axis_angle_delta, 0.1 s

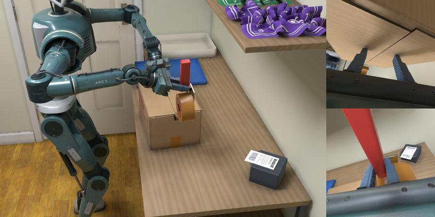R 494 -468 1166, 93 12 -36, 6 -98 -17, 22. L 462 -118 990, 19 -66 -73, 96 28 0, 58. Base. Camera 260 -1674 1828, 11 84 -53, 99 -14 -1

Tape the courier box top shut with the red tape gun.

right position: 0.1 -0.1 -0.1; rotation: -0.96 -0.20 -0.18 0.3; gripper: 0.0
left position: -0.1 0.0 -1.5; rotation: 0.69 0.72 0.00 1.8; gripper: 5.6
base: 0.0 0.0 0.0
